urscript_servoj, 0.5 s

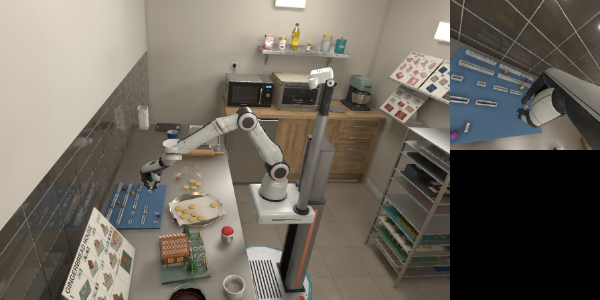R joints -3 29 94 -57 36 54, 762 -41 112, 0 -11 -99, 90 -44 5, 4, tips 22 48 176, 22 85 178, 8 62 105, -14 57 94, -30 56 84. Torso joints 581. Base. Camera 558 1387 1100, -12 -88 -46, -99 11 6
servoj([-0.0456, 0.5086, 1.6461, -0.9891, 0.6201, 0.9431])
rq_move(247)
set_thumb([0.022, 0.048, 0.176])
set_index([0.022, 0.085, 0.178])
set_middle([0.008, 0.062, 0.105])
set_ring([-0.014, 0.057, 0.094])
set_little([-0.030, 0.056, 0.084])
set_torso([0.581])
set_base([0.000, 0.000, 0.0000])

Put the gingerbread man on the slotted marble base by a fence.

servoj([0.1333, 0.6839, 1.3985, -0.6364, 0.4315, 0.2465])
set_ring([-0.014, 0.057, 0.093])
